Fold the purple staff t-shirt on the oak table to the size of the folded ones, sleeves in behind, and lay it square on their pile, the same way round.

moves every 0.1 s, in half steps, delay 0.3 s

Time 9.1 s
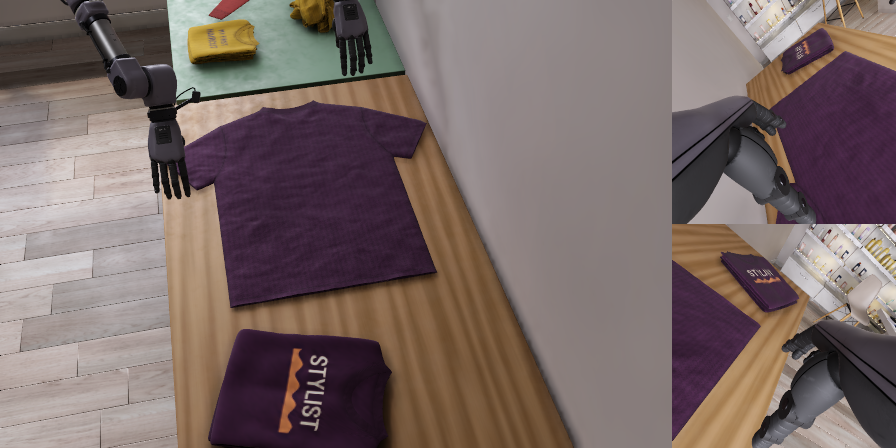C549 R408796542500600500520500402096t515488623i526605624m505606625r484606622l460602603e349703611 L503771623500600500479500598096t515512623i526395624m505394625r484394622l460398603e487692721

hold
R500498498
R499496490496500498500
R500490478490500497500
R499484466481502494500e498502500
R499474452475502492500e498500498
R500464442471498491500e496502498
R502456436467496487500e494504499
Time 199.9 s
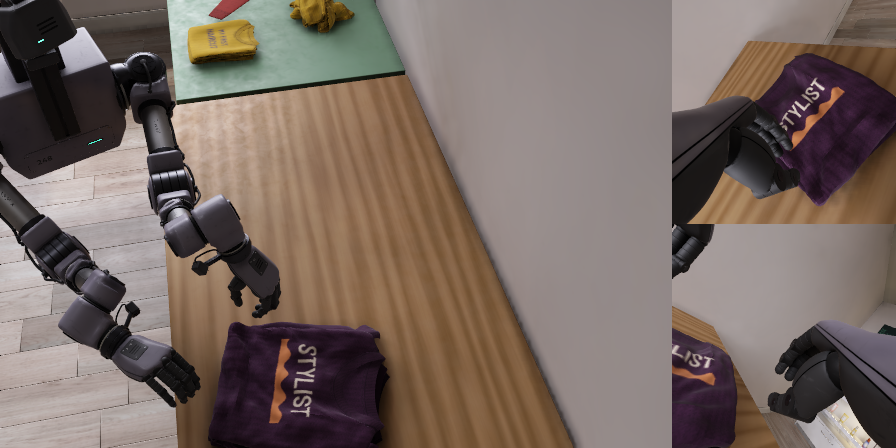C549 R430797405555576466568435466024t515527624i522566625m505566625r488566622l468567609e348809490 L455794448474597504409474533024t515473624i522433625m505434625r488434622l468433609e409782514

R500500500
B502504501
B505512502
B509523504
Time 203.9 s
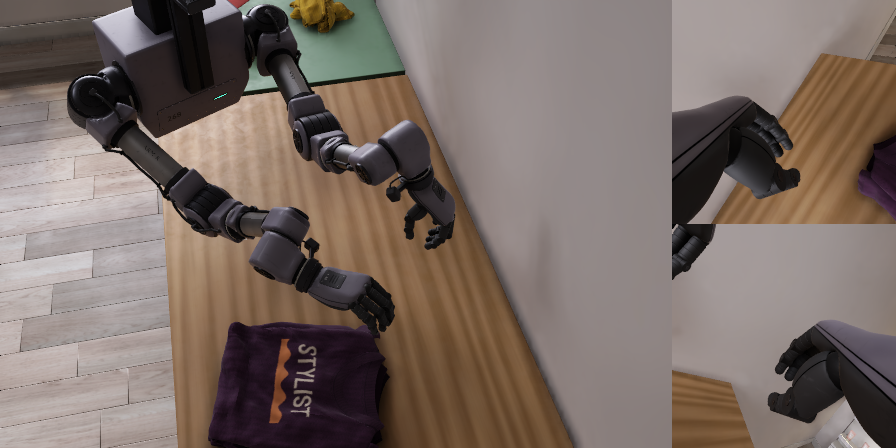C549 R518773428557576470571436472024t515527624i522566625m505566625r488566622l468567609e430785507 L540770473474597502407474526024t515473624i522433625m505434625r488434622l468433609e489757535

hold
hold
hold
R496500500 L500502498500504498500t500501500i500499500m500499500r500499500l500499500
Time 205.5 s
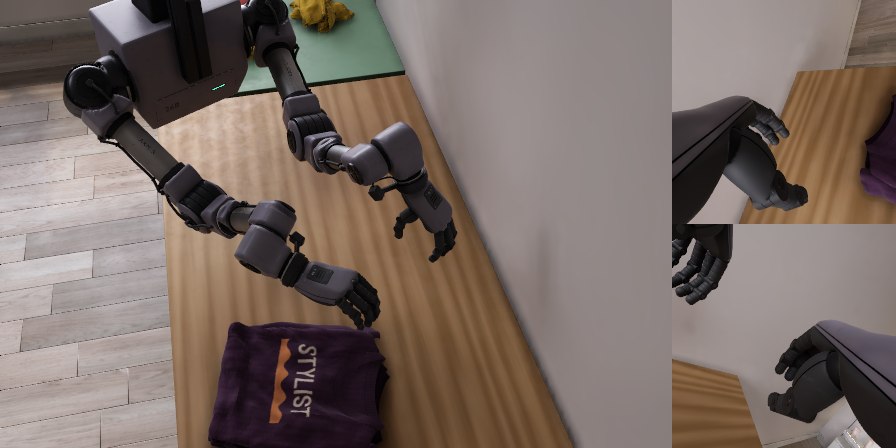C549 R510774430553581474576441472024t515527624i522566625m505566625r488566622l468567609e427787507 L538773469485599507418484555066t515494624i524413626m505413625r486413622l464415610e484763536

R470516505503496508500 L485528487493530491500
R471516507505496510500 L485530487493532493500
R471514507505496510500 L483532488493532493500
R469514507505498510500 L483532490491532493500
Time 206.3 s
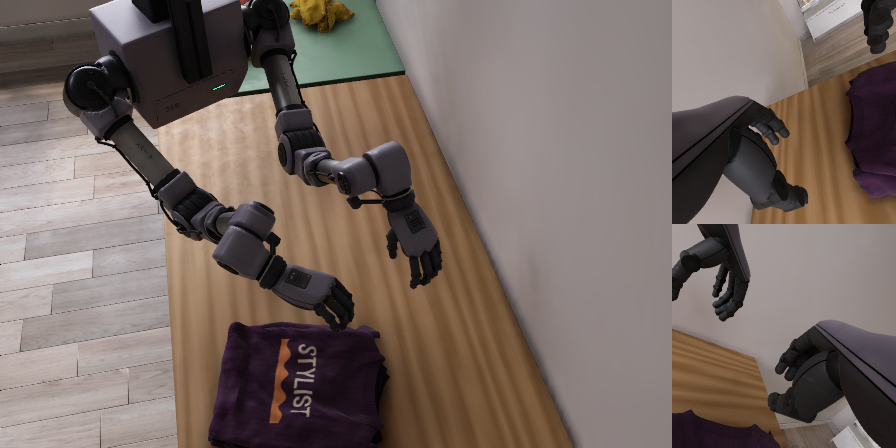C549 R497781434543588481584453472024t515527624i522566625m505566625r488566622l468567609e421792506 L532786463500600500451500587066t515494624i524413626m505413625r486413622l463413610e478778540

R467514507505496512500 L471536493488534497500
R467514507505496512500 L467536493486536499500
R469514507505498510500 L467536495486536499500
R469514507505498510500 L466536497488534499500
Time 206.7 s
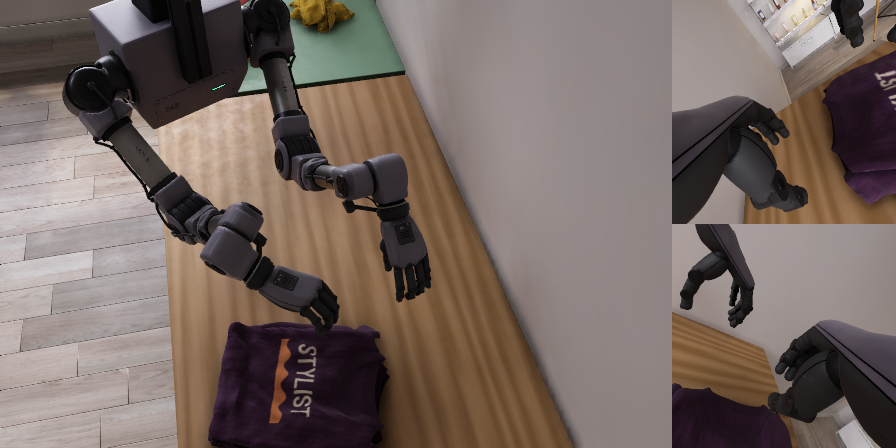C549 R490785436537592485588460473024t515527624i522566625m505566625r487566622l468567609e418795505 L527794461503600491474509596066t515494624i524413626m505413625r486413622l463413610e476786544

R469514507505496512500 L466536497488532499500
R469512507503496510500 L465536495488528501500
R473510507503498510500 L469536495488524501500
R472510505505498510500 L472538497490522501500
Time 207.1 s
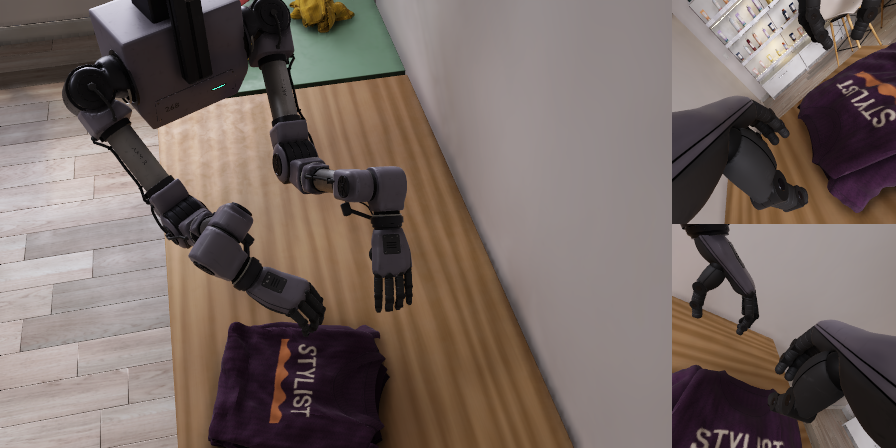C549 R482788437530595489591468474024t515527624i522566625m505566625r488566622l468567609e415797504 L519801460500598481500519598066t515494624i524413626m505413625r486413622l463413610e474793548

R474510505505498510500 L476540498490520503500
R474510505503498510500 L478540496492514503500
R477508506503498508500 L482540498494510503500
R478508504503498508500 L486538497494508503500
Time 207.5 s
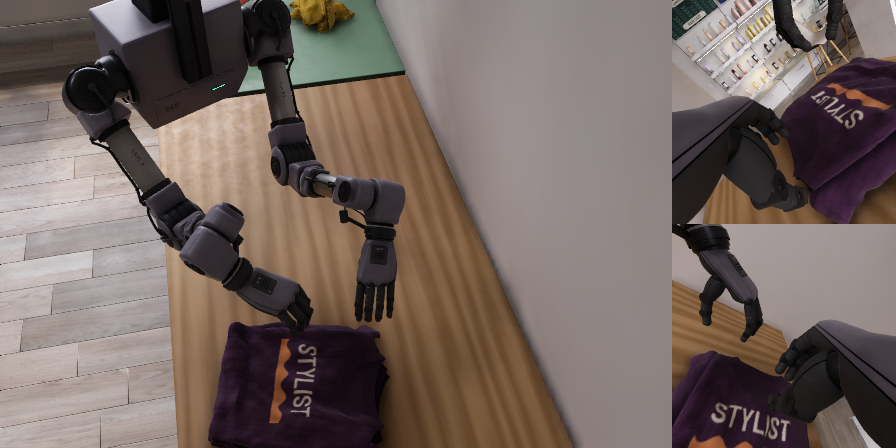C549 R476790439523597492594475475024t515527624i522566625m505566625r488566622l468567609e413798503 L512809459495596473518527595066t515494624i524413626m505413625r486413622l463413610e473797552

R480508504503498508500 L490540497
R482506504503498506500 L492538497496502500500
R484506504503498506500 L492540497
R486506503503498506500 L496540498498500500500
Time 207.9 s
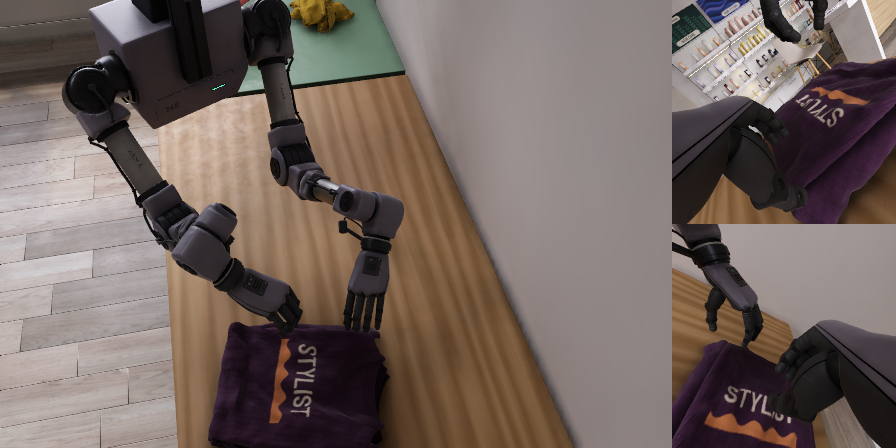C549 R470792440517598495595482476024t515527624i522566625m505566625r488566622l468567609e411799503 L508819458492595469525532592066t515494624i524413626m505413625r486413622l463413610e472800555

R488504503 L498538498
R490502501500498504500 L498532498
R490502501 L498526500498500500500
R496500500500500502500 L500514500
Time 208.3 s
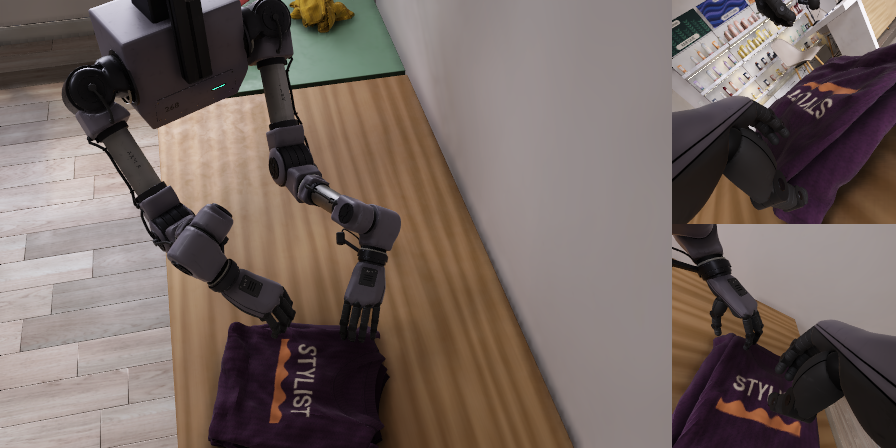C549 R467794441514599496596486477024t515527624i522566625m505566625r488566622l468567609e410799502 L507827457491594468525534591066t515494624i524413626m505413625r486413622l463413610e471802556

L500506500
hold
hold
hold
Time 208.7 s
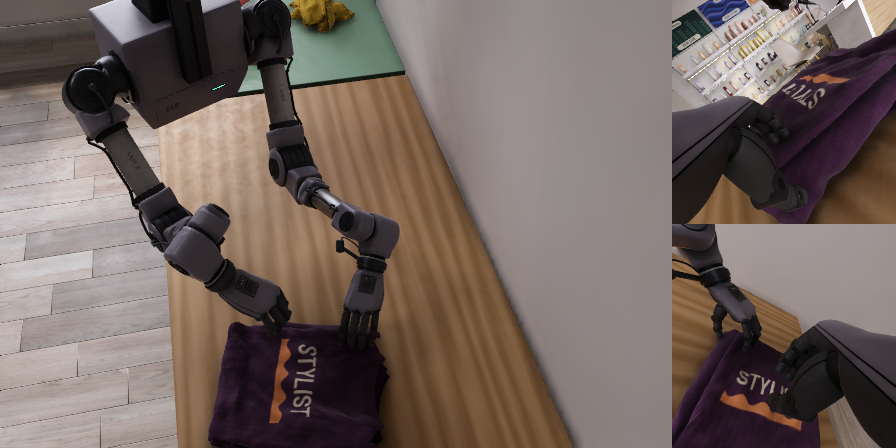C549 R465794441512599497597488478024t515527624i522566625m505566625r488566622l468567609e409799502 L507831457491594467525534590066t515494624i524413626m505413625r486413622l463413610e471803557

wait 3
L500502500
L500504500
L500506500
L500506500
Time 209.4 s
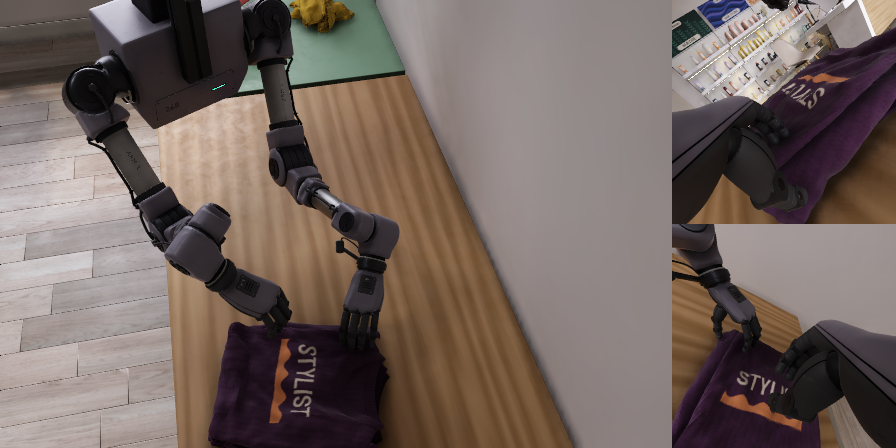C549 R466794441512599497597488477024t515527624i522566625m505566625r488566622l468567609e409799502 L507831457491594467525535590066t515494624i524413626m505413625r486413622l463413610e471803557

L500506500
L500508500
L500508500
L500508500
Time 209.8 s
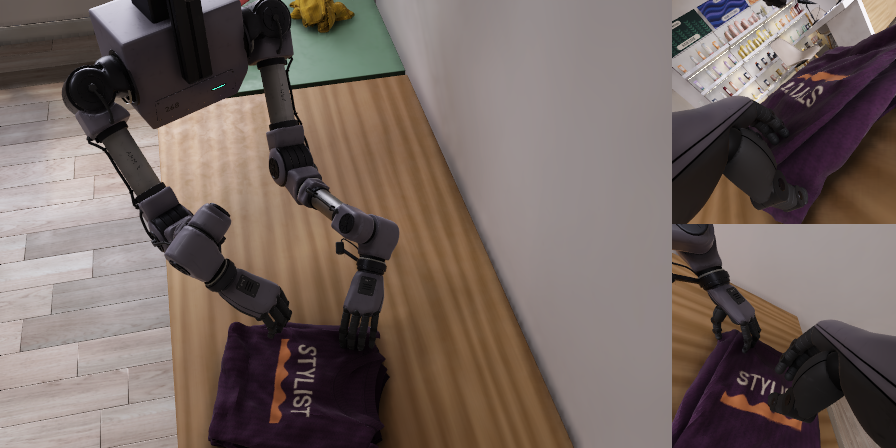C549 R466794441512599497597488477024t515527624i522566625m505566625r488566622l468567609e409799502 L507833457491594467525534590066t515494624i524413626m505413625r486413622l463413610e471803558

L500508500
L500506500
L500506500
L500508500
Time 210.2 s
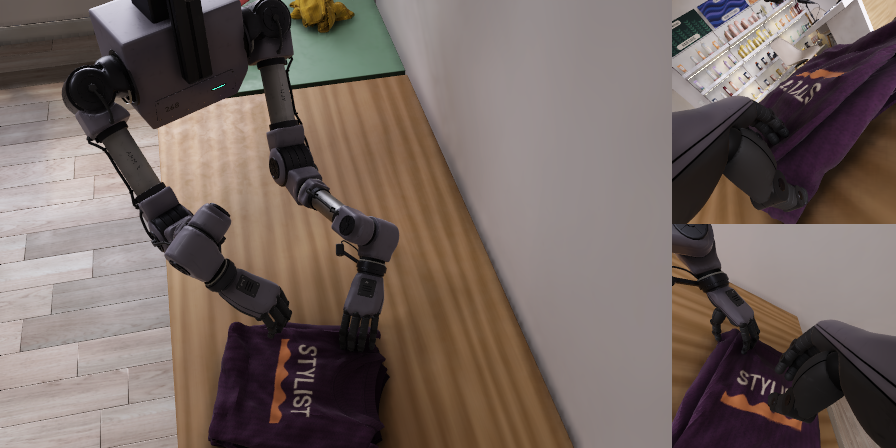C549 R466794441512599497597488477024t515527624i522566625m505566625r488566622l468567609e409799502 L507834457491594467525535590066t515494624i524413626m505413625r486413622l463413610e471803558

L500508500
L500508500
L500508500
L500508500i500501500m500499500
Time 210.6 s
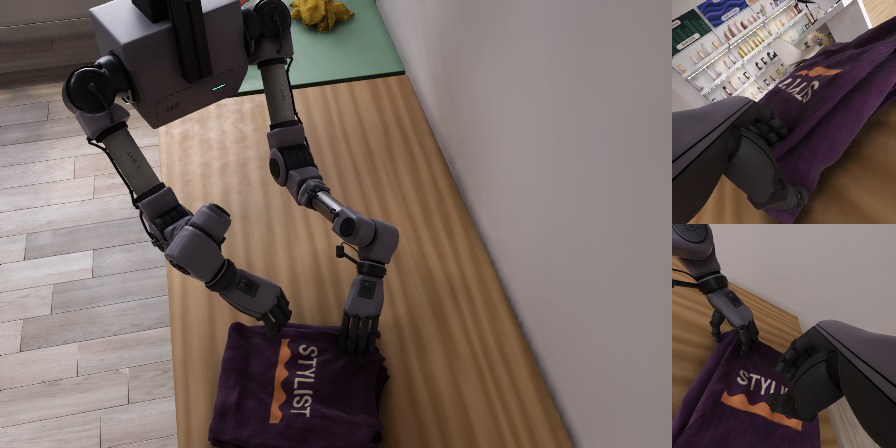C549 R466794441512599497597488477024t515527624i522566625m505566625r488566622l468567609e409799502 L507836457491594467525535590066t515494624i524412626m505413625r486413622l463413610e471804558

hold
L500498500
Lm500500501
L498498500
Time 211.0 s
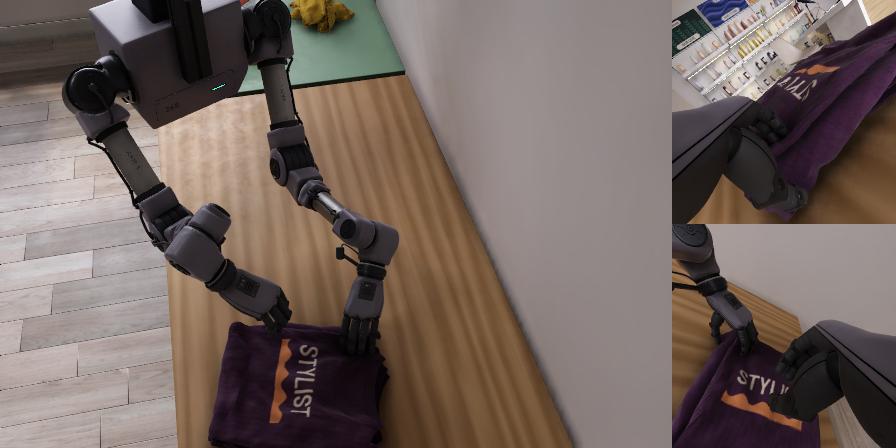C549 R466794441512599497597488477024t515527624i522566625m505566625r488566622l468567609e409799502 L507837457491594466525535590067t515494624i524413625m505412625r486413622l463413610e472804558

hold
hold
hold
L500500498502500500500t500496500i500503500m500503500r500503500l500502500
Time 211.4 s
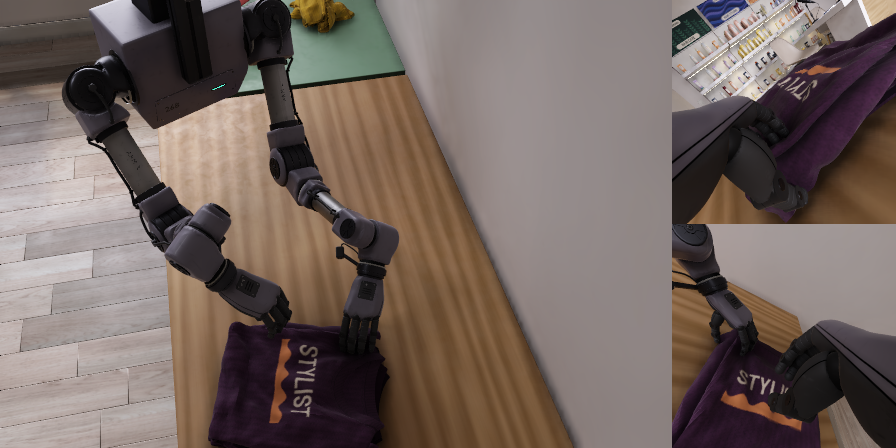C549 R466794441512599497597488477024t515527624i522566625m505566625r487566622l468567609e409799502 L507836457491594467525535590067t515494624i524413625m505412626r486413622l463413610e471804558

L499498494504498500500t500495500i500505500m500505499r500505500l501504500
L499496492506498499500t500495500m500505499
L497496494506500499500t500495500i500505500m500505500r500505500l501503500
L497496494506500497500t500496500i500505500m500505500r500505500l501503500
L499496494506500497500t500496500i500505500m500505500r500505500l501503500
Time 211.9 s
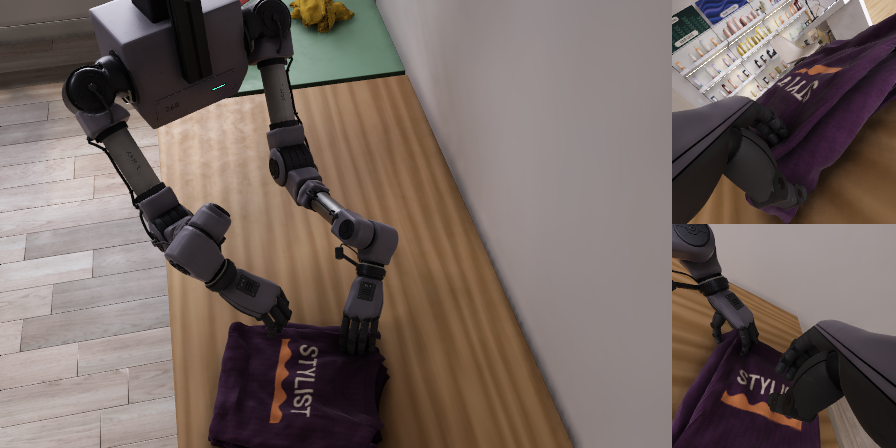C549 R465794441512599497597488477024t515527624i522566625m505566625r488566622l468567609e409799502 L506836456491595469524532591058t515490624i524416625m505416625r486417622l464417610e471802557

L499496494506500499500t500496500i500505500m500505500r500505500l501503500
L497494494506500499500t500496500i500505500m500505500r500505500l501503500
L497494494510500497500t500496500i500505500m500505500r500505500l501503500
L497494492512500497500t500496500i500505500m500505500r500505500l501503500
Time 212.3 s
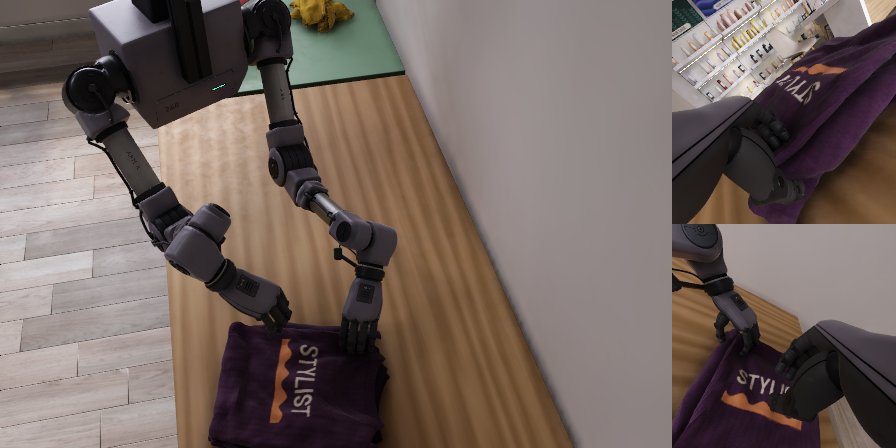C549 R466794441512599497597488477024t515527624i522566625m505566625r488566622l468567609e409799502 L506835455492596473525528593047t515484624i523423625m505423625r487423622l465421610e471800554

L499492492512500497500t500496500i500505500m500505500r500505500l501503500
L499494494512500497500t500496500i499505500m500505500r500505500l501503500
L499494492510500497500t500496500i499506500m500505500r500505500l501503500
L497496492506500497500t500496500i499506500m500505500r500505500l501503500
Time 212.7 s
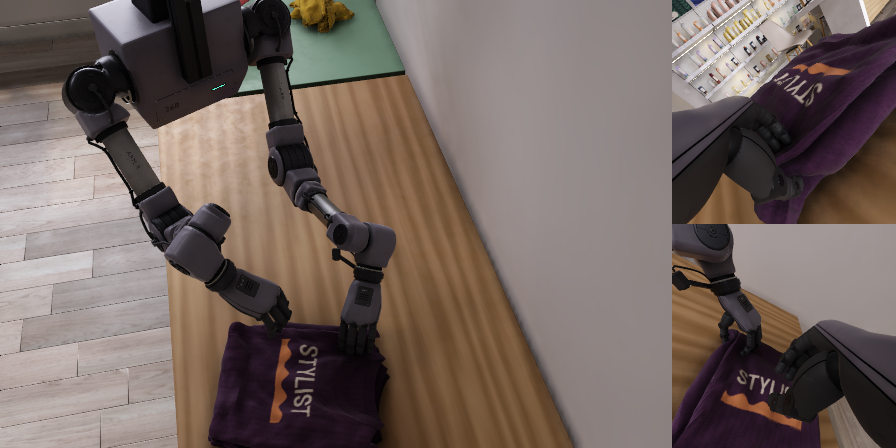C549 R466794441512599497597488477024t515527624i522566625m505566625r488566622l468567609e409799502 L506834454494598480525520595039t515481624i523428626m505427625r487429622l466424610e471796551

L497494492t500495500i499506500m500505500r500505500l501503500
L497496494t500495500i499506500m500505500r500505500l501504500
L499496494t500495500i499506500m500505500r500505500l501504500
L499496494t500494500i499507500m500506500r500505500l501505500
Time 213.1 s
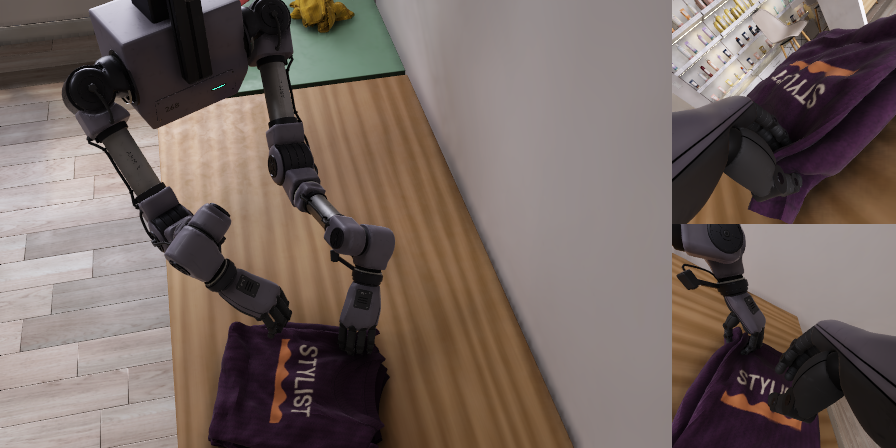C549 R466794441512599497597488477024t515527624i522566625m505566625r487566622l468567609e409799502 L505832452496599485526515595027t515477625i522435626m505434626r488436622l467428610e472793548

L499496494t500494500i499507500m500506500r500506500l501506500
L499496494498500500500t500494499i499508499m500506499r500506500l501506499
Lt500493499i499508499m500506499r501506500l501507499
L500498498498500500500t500493500i499508499m500506500r501506500l501506500
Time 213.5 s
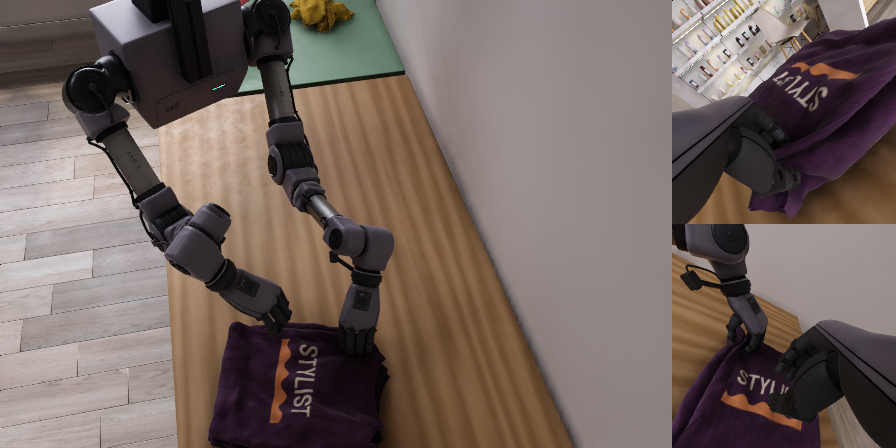C549 R466794441512599497597488477024t515527624i522566625m505566625r488566622l468567609e409799502 L505832451496599485526515595017t515472625i522441626m505440626r488441622l468434610e472792547

L500498498t500496500i499508499m500505500r501506500
Lt500498499i499509498m500506500r501506499l501504500
Lm500507499l501506500
Li500504499m500507499
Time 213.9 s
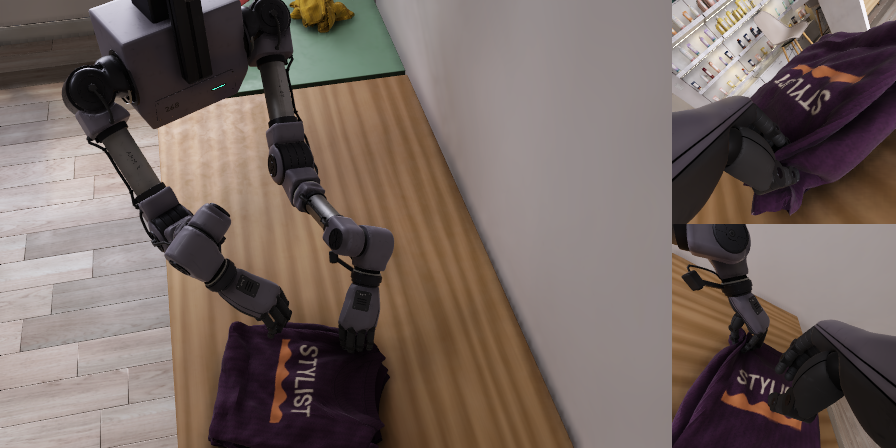C549 R466794441512599497597488477024t515527624i522566625m505566625r488566622l468567609e409799502 L505831450496599484525517595011t514472626i521446627m505445626r489448622l469441610e472792547

Lt501487497i500505498m500502498r500502500l501507500
Lt502478495i499509497m500503497l501506500
Lt503471491i499513495m500505496
Lt503471491
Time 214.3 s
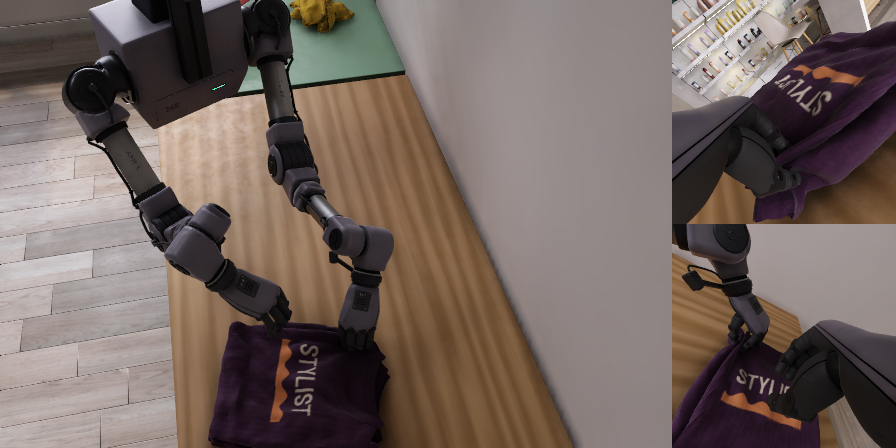C549 R465794441512599497597488477024t515527624i522566625m505566625r488566622l468567609e409799502 L505831450496599484525517595010t514474625i521450626m505449626r489452622l471447610e472792547

hold
Li499514494m500506497
Lt503472491
Li499515494m500507497
hold
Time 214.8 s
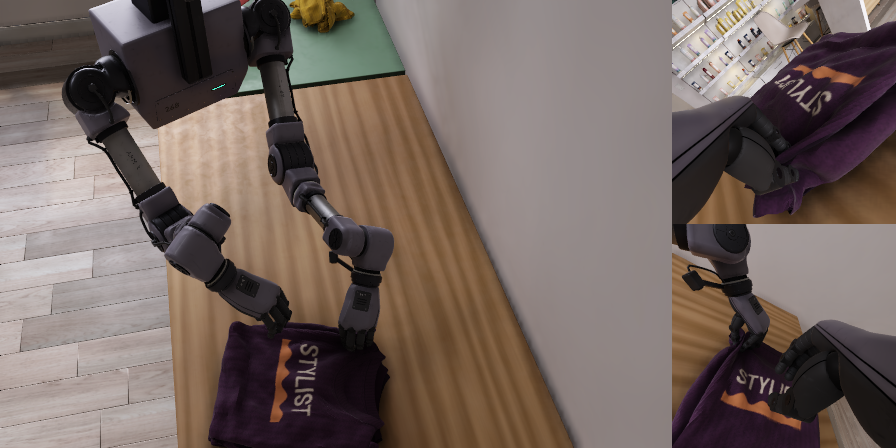C549 R466794441512599497597488477024t515527624i522566625m505566625r487566622l468567609e409799502 L505831450496599484525517595007t514470625i521449626m505449626r489452622l472452610e472792547

hold
Lt503472490m500508496
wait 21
L500496500498500502500
L498488500496500502500
L498482498492500503500
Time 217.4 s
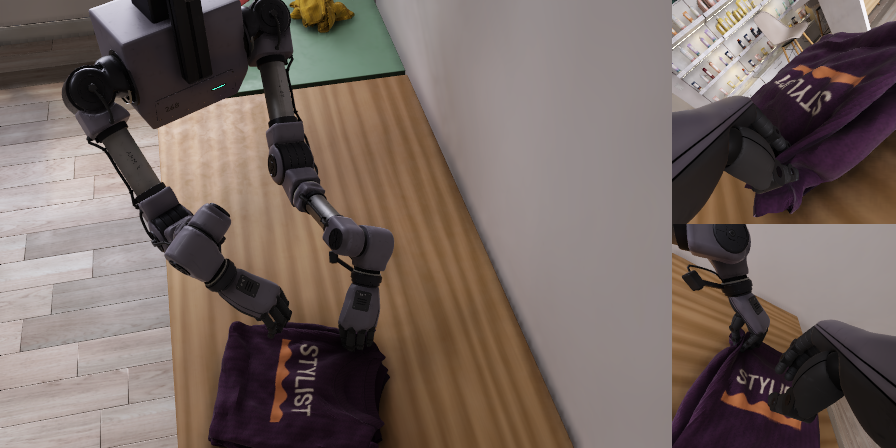C549 R466794441512599497597488477024t515527624i522566625m505566625r488566622l468567609e409799502 L505831450496599484525517595006t514470625i521449626m505449626r489451623l472452610e472792547

L498476496490502503500
L500472496488502503500
L499470494486500503500
L499472492486500503500
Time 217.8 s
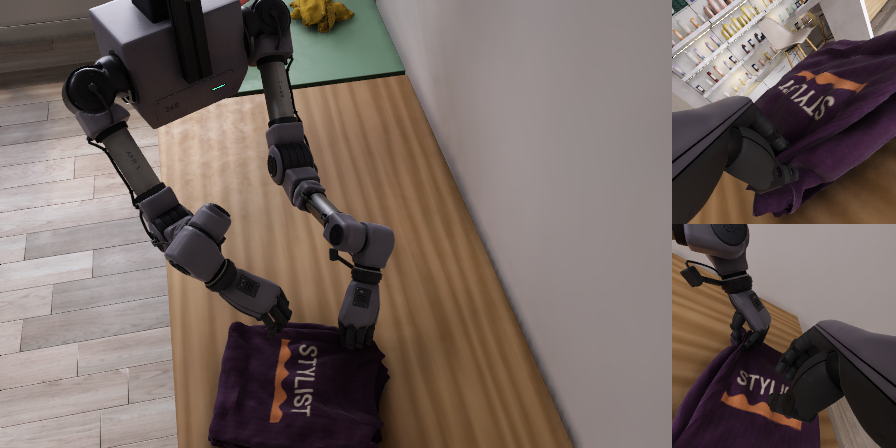C549 R465794441512599497597488477024t515527624i522566625m505566625r488566622l468567609e409799502 L504826450493597478526523594006t514470625i521449626m505449626r489451623l472452610e472793548

L499472490486500503500
L501472486484500504500
L498476484484500506500
L498480484484500506500
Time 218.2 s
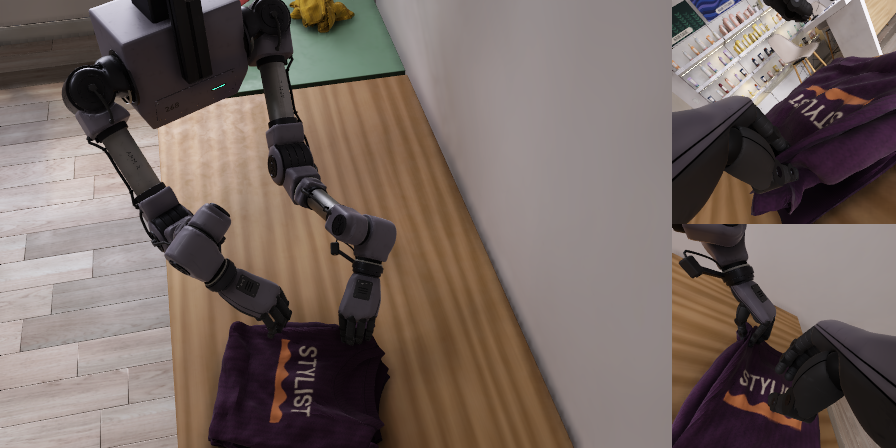C549 R465794441512599497597488477024t515527624i522566625m505566625r488566622l468567609e409799502 L504821448491595469525532591006t514469625i521448626m505449626r489451623l472452610e472794549

L499482486486500503500
L499488488490500503500
L499492490492500503500
L499496494
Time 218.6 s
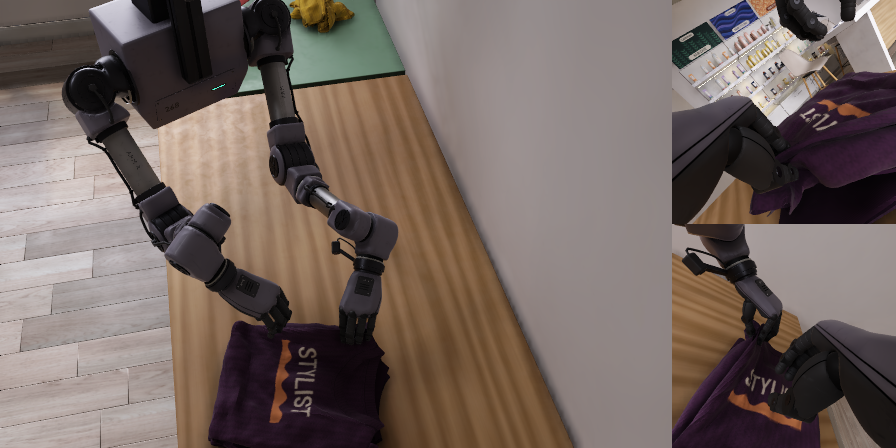C549 R466794441512599497597488477024t515527624i522566625m505566625r488566622l468567609e409799502 L504816444488590459524543587006t514469625i521448626m505449626r489451623l472452610e472795549

hold
hold
hold
hold
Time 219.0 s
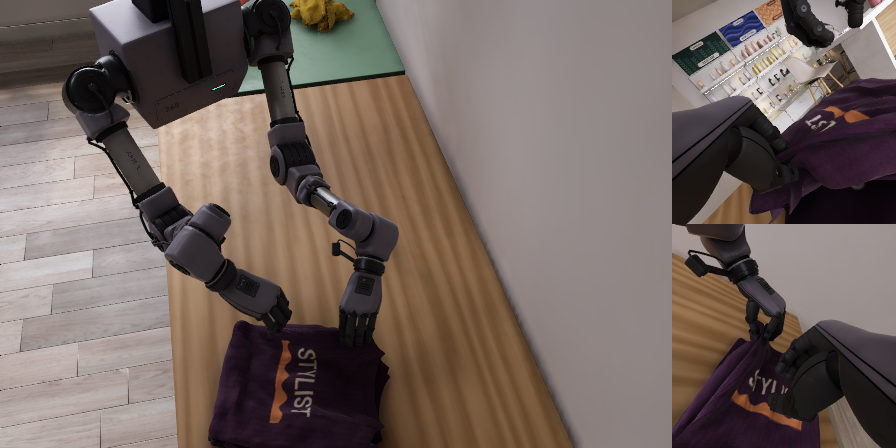C549 R466794441512599497597488477024t515527624i522566625m505566625r487566622l468567609e409799502 L504815443487589456523546586006t514469625i521448626m505449626r489451623l472452610e473794549

L500504504
L501508508
L501512512
L503514512498500498500
L503520514
L502524516498500500500
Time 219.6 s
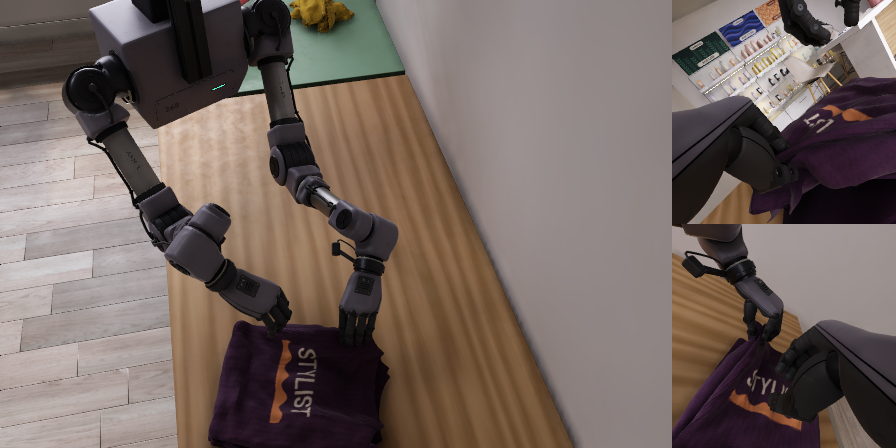C549 R466794441512599497597488477024t515527624i522566625m505566625r488566622l468567609e409799502 L504816444487589456523546586006t514469625i521448626m505449626r489451623l472452610e472796551

L502526516
L501528514
L501528512
L501530510
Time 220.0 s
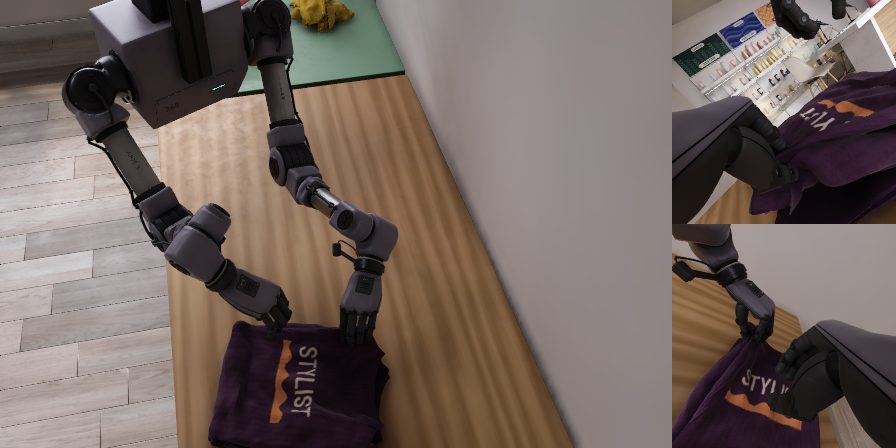C549 R466794441512599497597488477024t515527624i522566625m505566625r488566622l468567609e409799502 L504822448488588455523547585006t514469625i521448626m505449626r489451623l472452610e472799554

L501528508
L501524506
L501520506
L500514504
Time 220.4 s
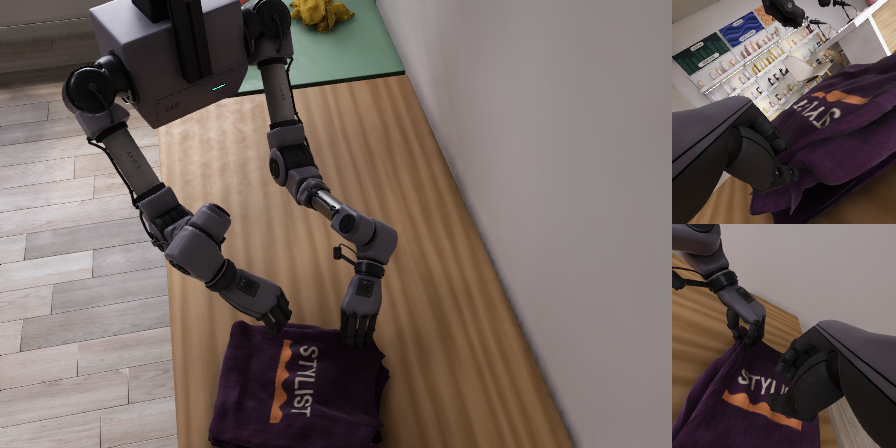C549 R466794441512599497597488477024t515527624i522566625m505566625r488566622l468567609e409799502 L505828450488588455523547585006t514469625i521448626m505449626r489451623l472452610e472802556

L500508502
hold
hold
hold
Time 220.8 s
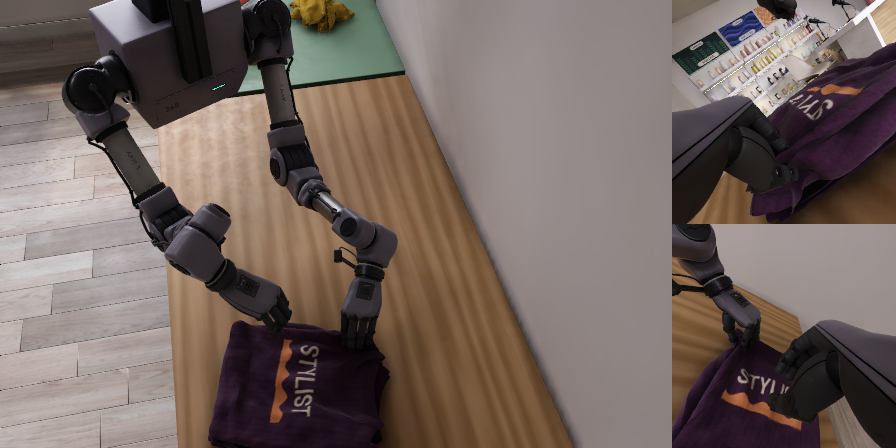C549 R466794441512599497597488477024t515527624i522566625m505566625r487566622l468567609e409799502 L505831451488588455523547585006t514469625i521449626m505449626r489451623l472452610e472803557

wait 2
L500498504t503476492i499513495m500505497r500500499l499498500
L501498508t502490496i500497500m500494499r499493500l498491501
L503498510t501506499i501485501m500484500r498483500l495478501
L503496512t501511499i502477500m500479500r498475501l495477500
L503494514t501514500i502480497m500484499r498481499
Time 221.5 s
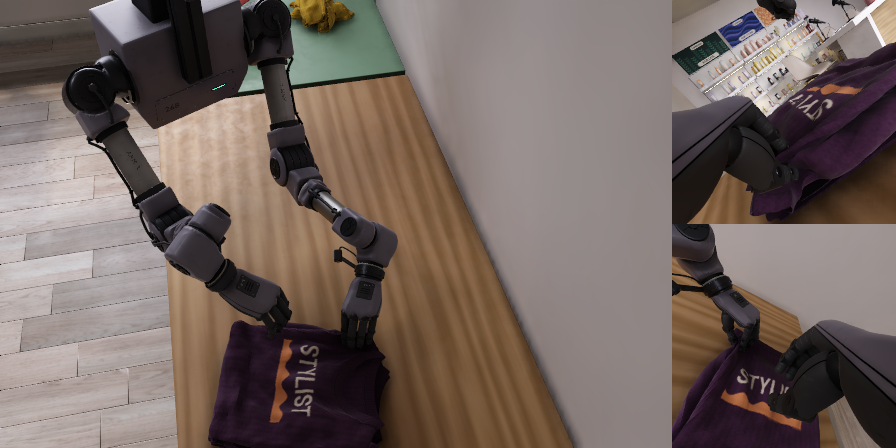C549 R466794441512599497597488477024t515527624i522566625m505566625r488566622l468567609e409799502 L505831451488588455523547585007t514469625i521448626m505447626r489449623l471449610e472803558

L504494516t500509500m500491499r499490498
L504492518502500500500t500503500i500497499m500497500l499497499
L504490518
L506490516504500500500t500499500i500501501
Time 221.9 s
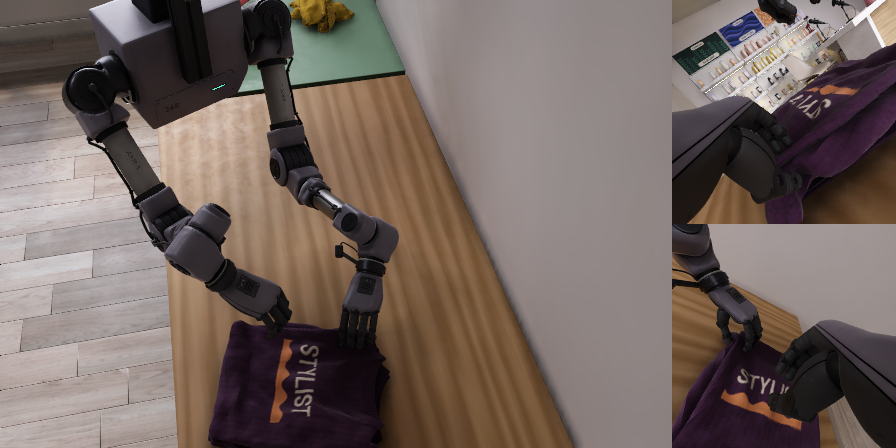C549 R466794441512599497597488477024t515527624i522566625m505566625r488566622l468567609e409799502 L506829454488588455523547585040t515481624i523425625m505427625r487425622l466426610e471805560

L506488516
L505486514504500498500
L505484512506500497500
L505482510506500499500
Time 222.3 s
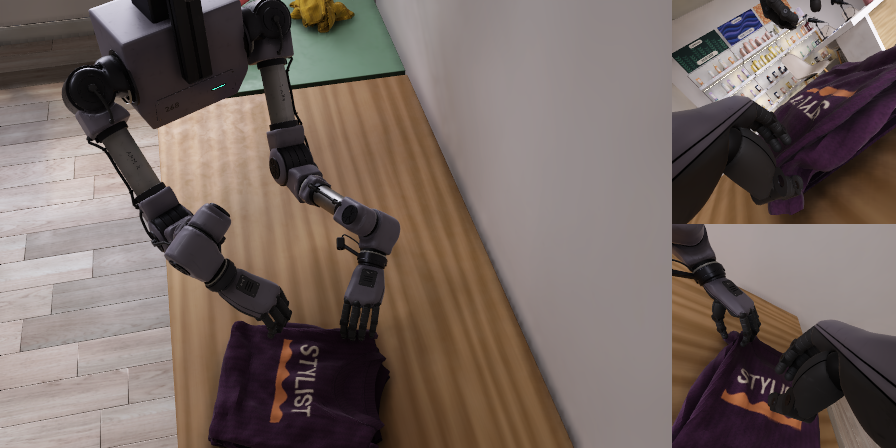C549 R466794441512599497597488477024t515527624i522566625m505566625r488566622l468567609e409799502 L507827458488589457524545586041t515481624i523425625m505425625r487425621l466425609e471806561

L505480510506500499500
L505478512508500497500
L505478510508500497500
L502486504
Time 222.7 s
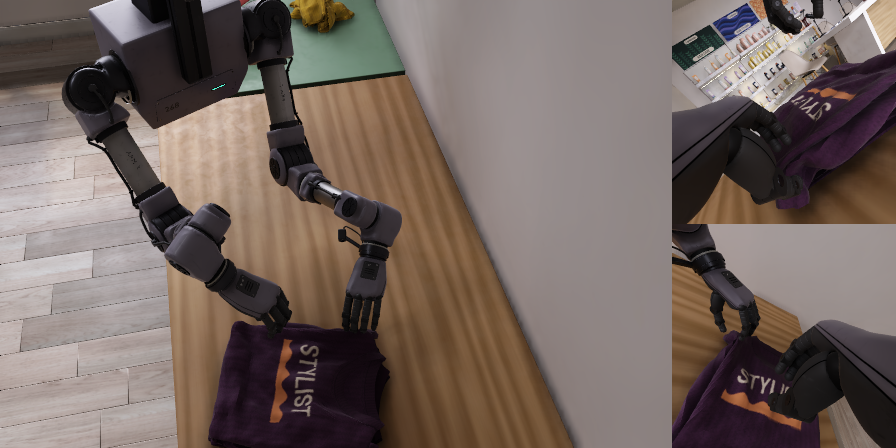C549 R466794441512599497597488477024t515527624i522566625m505566625r488566622l468567609e409799502 L508823461489591461524541588041t515481624i523425626m505425625r487425621l466425609e471806561

hold
L500498500
hold
Lt500502500i500498500m500498500r500499501l500498500
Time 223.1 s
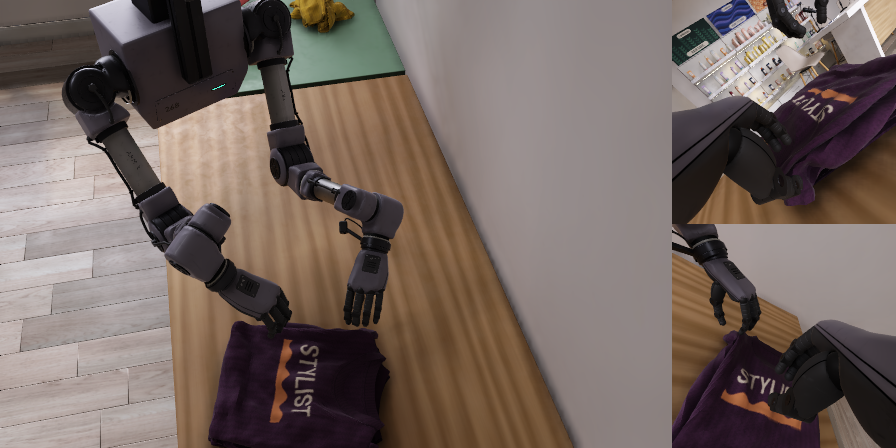C549 R465794441512599497597488477024t515527624i522566625m505566625r488566622l468567609e409799502 L508820462490593464524538589041t515481624i523425626m505425625r487425621l466425609e471805560

L502502498502500500500t500505500i500495500m500495500r500495501l499495500
L505504493504500500500t500509500i501492500m500492500r499492500l499495500
L507506489504500500500t500507500m500493500l499496500
L509510489506500499500l499496500
L509514489506500497500
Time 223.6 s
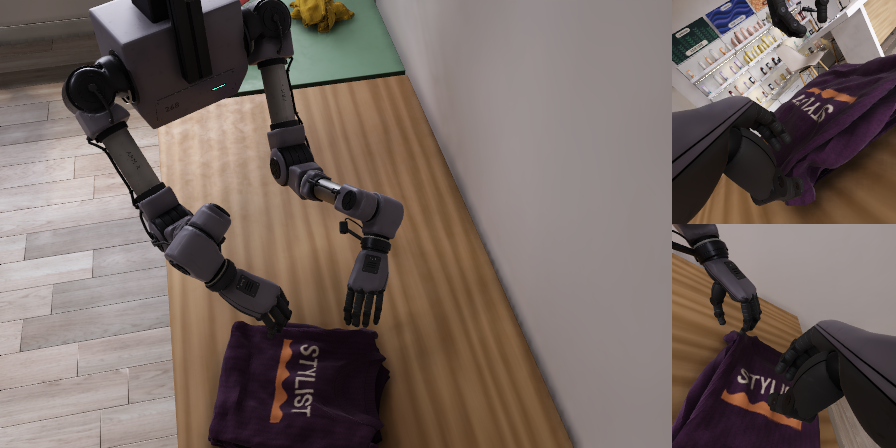C549 R465794441512599497597488477024t515527624i522566625m505566625r487566622l468567609e409799502 L509821461490593465524536590050t515485624i523421626m505421626r486420622l465421609e472804559

L509516489506500497500i500499500
L505520489506500499500l500499500
L503520490504500500500
L501522494
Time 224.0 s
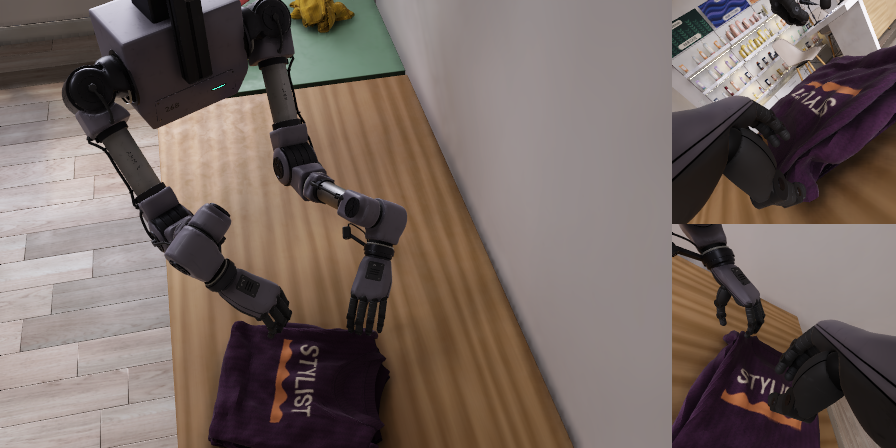C549 R466794441512599497597488477024t515527624i522566625m505566625r487566622l468567609e409799502 L511824459491595469525532591058t515489624i524417626m505417626r486417621l464417609e474801556

L500522496502500498500
L498518496
L498512496502500500500
L500506498
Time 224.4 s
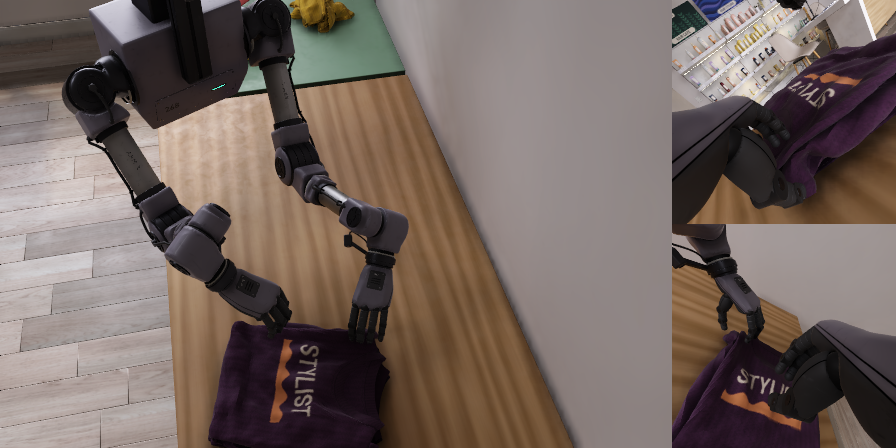C549 R466794441512599497597488477024t515527624i522566625m505566625r487566622l468567609e409799502 L511828458492595471525530592058t515490624i524417626m505417626r486417621l464416609e475800556

hold
hold
hold
hold
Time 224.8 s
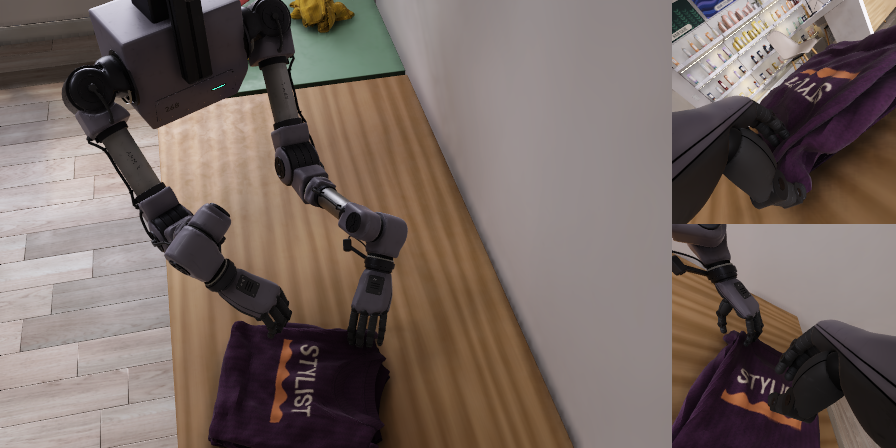C549 R466794441512599497597488477024t515527624i522566625m505566625r488566622l468567609e409799502 L511830457492596472525529592058t515490624i524417626m505417626r486417621l464416609e475800555

L498504496492498501500t500496500i500503500m500504500r500504500l501504500
L497508494486498503500t500494500i500505500m500505500r500505500l501506500
L495508494488500503500m500505500r500505500
L497502494490500503500t500495500i500505500m500505500r500505500l501506500
L497498494492500503500t500496500i500505500m500505500r500505500l501506500
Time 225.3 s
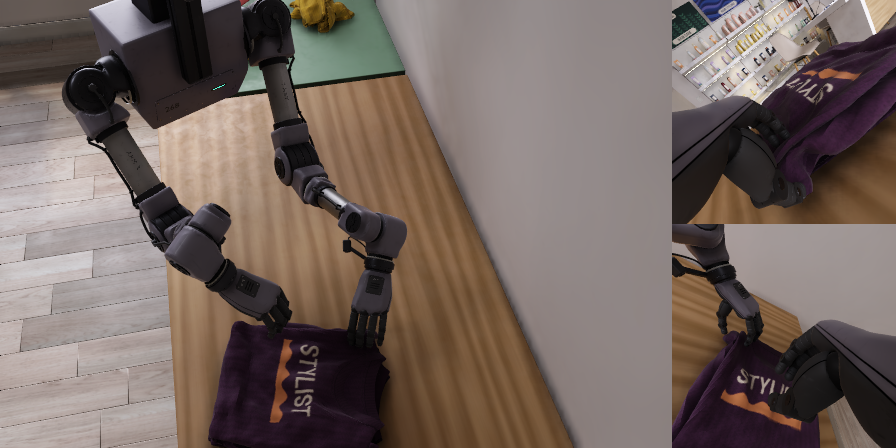C549 R465794441512599497597488477024t515527624i522566625m505566625r488566622l468567609e409799502 L511831456491594466524535591050t515486624i523420626m505420626r486420621l465421609e475801556

L498500496494500501500t500496500i500505500m500505500r500505500l501505500
L495500494t500497500i499505500m500505500r500505500l501505500
L495498494500500500500t500496500i499505500m500506500r500505500l501505500
L497496494504500500500i499505500m500506500r500504500l501505500
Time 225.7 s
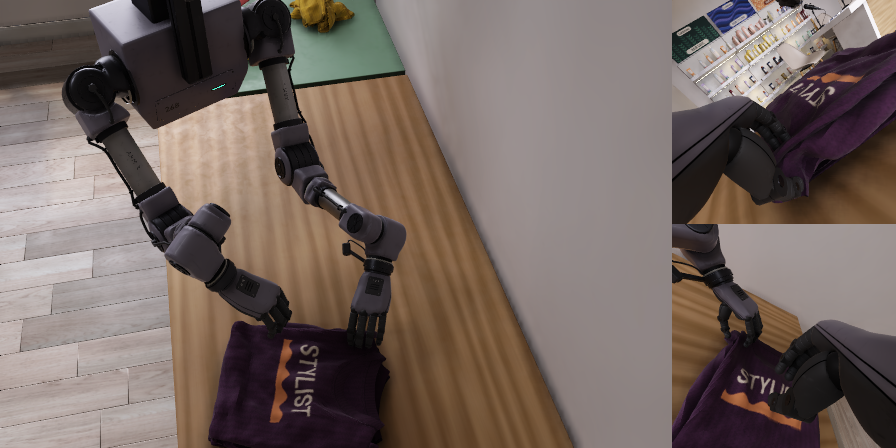C549 R466794441512599497597488477024t515527624i522566625m505566625r488566622l468567609e409799502 L510831455490592462524540589040t515481624i523426626m505426626r487426621l467427609e475802558

L497496494t500496500i499506500m500506500r500504500l501505500
L497494494504500498500t500496500i499506500m500506500r500504500l501505500
L497496494506500497500t500496500i499506500m500506500r500504500l501505500
L497496492506500499500t500496500i499506500m500506500r500504500l501505500
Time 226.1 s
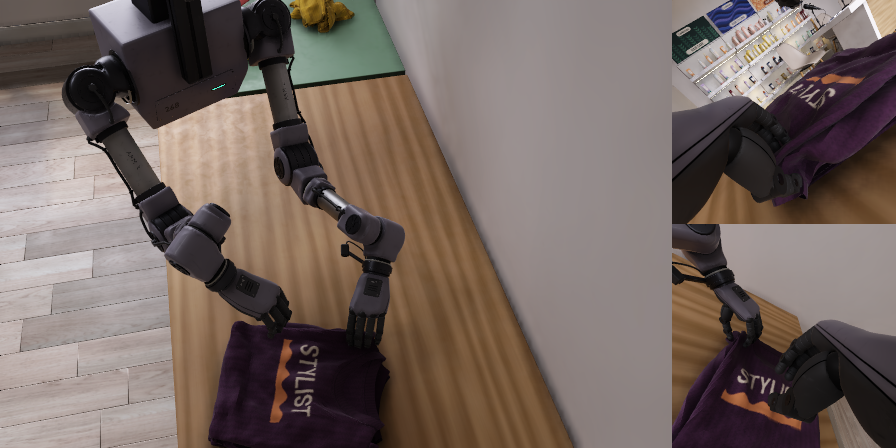C549 R466794441512599497597488477024t515527624i522566625m505566625r488566622l468567609e409799502 L509830454490592463524538589030t515478624i522432626m505433626r487431621l468433609e474801556

L499496492504500500500t500496500i499506500m500506500r500504500l501504500
L499496494504500500500t500495500i499506500m500506500r500504500l501505500
L497498494504500500500t500495500i499506500m500506500r500504500l501505500
L497498494504500498500t500495500i499507499m500506499r500504500l501505500
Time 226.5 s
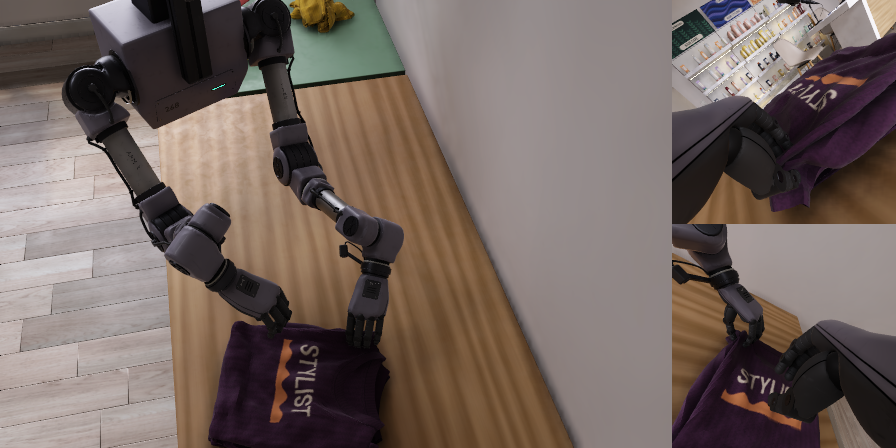C549 R466794441512599497597488477024t515527624i522566625m505566625r488566622l468567609e409799502 L509829452491594467524534591018t515473624i522439626m505440626r488436621l469439609e474799554

L499498494504500498500t500495500i499507499m500506499r500504500l501505500
Lt500494500i499507499m500506499r500505500l501505500
L500498498t500493499m500506499r500505500l501505500
Lt500497499i499507498m500506499r500505500l501505500
